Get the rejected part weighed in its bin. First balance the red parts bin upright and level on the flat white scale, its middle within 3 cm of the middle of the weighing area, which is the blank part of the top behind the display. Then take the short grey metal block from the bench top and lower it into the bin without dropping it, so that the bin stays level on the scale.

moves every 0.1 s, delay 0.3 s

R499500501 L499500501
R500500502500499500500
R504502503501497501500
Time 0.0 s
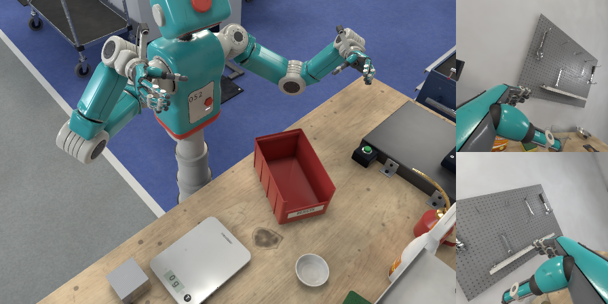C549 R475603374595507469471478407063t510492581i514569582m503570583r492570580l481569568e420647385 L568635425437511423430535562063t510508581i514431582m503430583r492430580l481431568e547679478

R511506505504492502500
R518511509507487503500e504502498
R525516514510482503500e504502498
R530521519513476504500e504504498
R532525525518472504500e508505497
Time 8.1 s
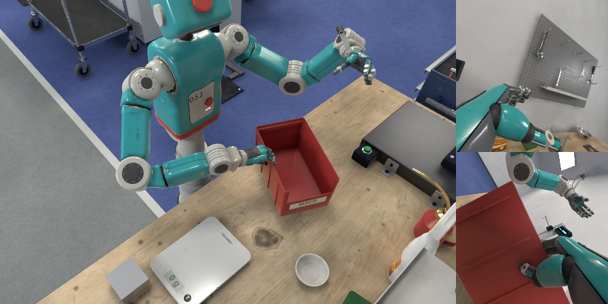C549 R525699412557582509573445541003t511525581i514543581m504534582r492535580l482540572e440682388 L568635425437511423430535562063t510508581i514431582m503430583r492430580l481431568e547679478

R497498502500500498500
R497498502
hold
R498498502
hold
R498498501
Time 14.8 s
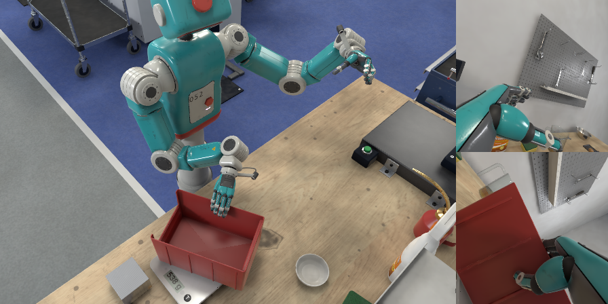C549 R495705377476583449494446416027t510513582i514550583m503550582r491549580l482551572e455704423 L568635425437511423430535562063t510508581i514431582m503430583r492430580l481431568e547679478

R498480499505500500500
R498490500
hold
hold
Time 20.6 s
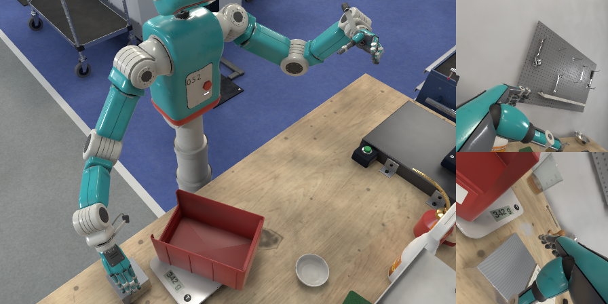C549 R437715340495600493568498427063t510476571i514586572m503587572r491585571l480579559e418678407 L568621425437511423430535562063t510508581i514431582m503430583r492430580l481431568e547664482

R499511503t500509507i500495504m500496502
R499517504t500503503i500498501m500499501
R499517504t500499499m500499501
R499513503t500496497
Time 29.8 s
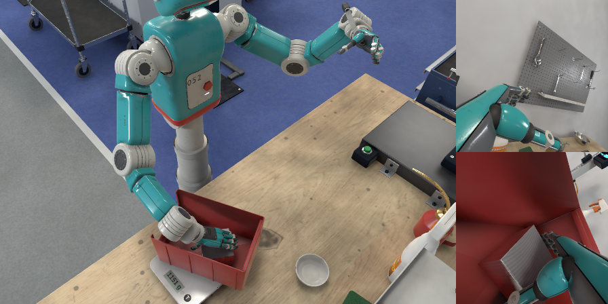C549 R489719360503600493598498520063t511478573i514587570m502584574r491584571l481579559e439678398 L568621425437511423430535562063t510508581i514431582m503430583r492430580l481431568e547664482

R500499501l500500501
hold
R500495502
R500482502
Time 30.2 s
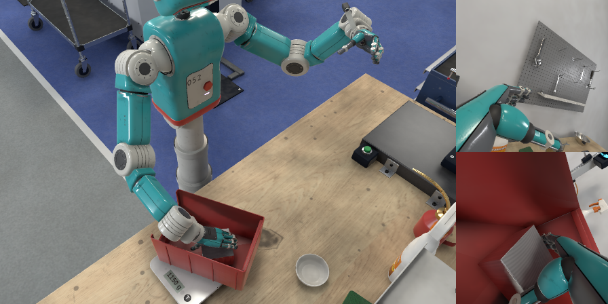C549 R489719359503600493598498520063t510478573i514584573m502584574r491584571l480581557e439678398 L568621425437511423430535562063t510508581i514431582m503430583r492430580l481431568e547664482

R499468501
R499457501
R499451502
R498449502500501499500
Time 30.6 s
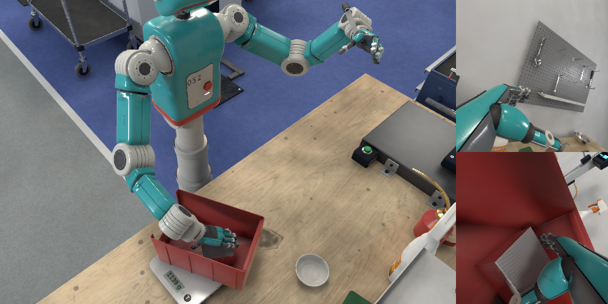C549 R489716360503600493598498520063t510478573i514584573m502584574r491584571l480580558e438677397 L568621425437511423430535562063t510508581i514431582m503430583r492430580l481431568e547664482

R497451503500502497500
R494459508501506493500
R492468512502510489500e489504506
R490478514503512487500
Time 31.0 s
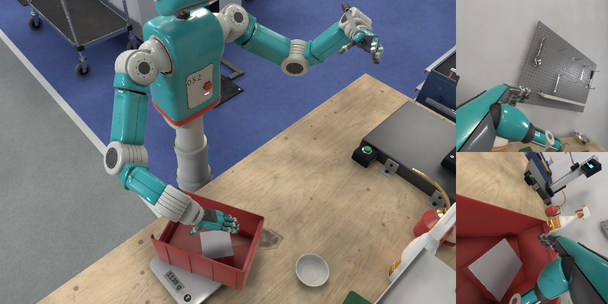C549 R489697360504600493598498520063t510478573i514584573m502584574r491584571l480580558e435673394 L568621425437511423430535562063t510508581i514431582m503430583r492430580l481431568e547664482

R489485514503513486500
R489488514502513485500
R490488513502513486500
R491489513503513486500
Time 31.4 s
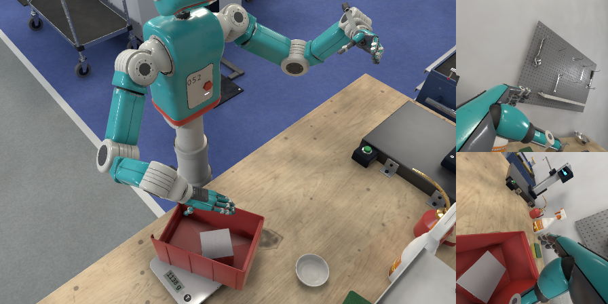C549 R487682364517598494598484507063t510478573i514584573m502584574r491584571l480580558e430674396 L568621425437511423430535562063t510508581i514431582m503430583r492430580l481431568e547664482

R492490512502511488500
R493492510501508491500
R496495506501505495500
R498498503
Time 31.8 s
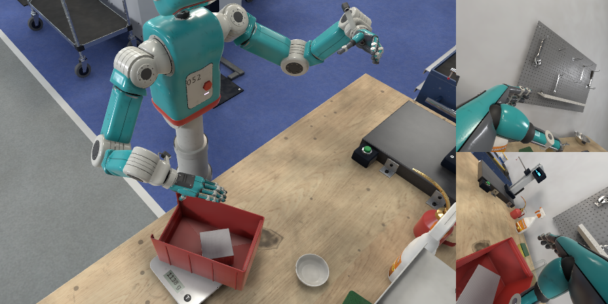C549 R483677369536593492592464487063t510478573i514584573m502584574r491584571l480580558e423679404 L568621425437511423430535562063t510508581i514431582m503430583r492430580l481431568e547664482

hold
hold
hold
hold
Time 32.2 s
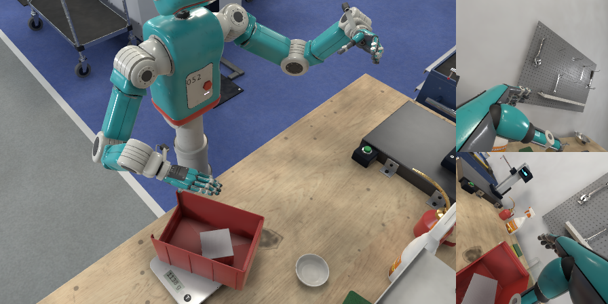C549 R482675371543590490587456479063t510478573i514584573m502584574r491584571l480580558e422682409 L568621425437511423430535562063t510508581i514431582m503430583r492430580l481431568e547664482

hold
hold
hold
hold
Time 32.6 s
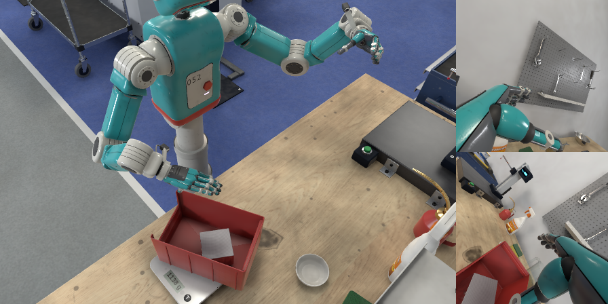C549 R482675371543590490587456479063t510478573i514584573m502584574r491584571l480580558e422682409 L568621425437511423430535562063t510508581i514431582m503430583r492430580l481431568e547664482

hold
hold
hold
hold
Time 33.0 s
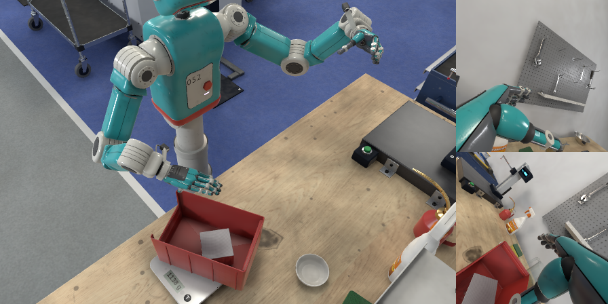C549 R482675371543590490588456479063t510478573i514584573m502584574r491584571l480580558e422682409 L568621425437511423430535562063t510508581i514431582m503430583r492430580l481431568e547664482

done
